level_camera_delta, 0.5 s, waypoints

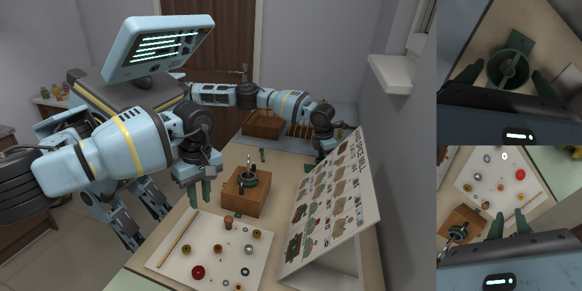R -55 395 456, 0 100 0, -81 0 -59, 25. L 423 533 826, 26 97 0, 2 0 -100, 103. Base. Camera 577, -1 48 88, 100 3 0

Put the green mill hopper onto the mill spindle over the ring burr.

R499500499500500500500 L500502500500500500476 B500500500
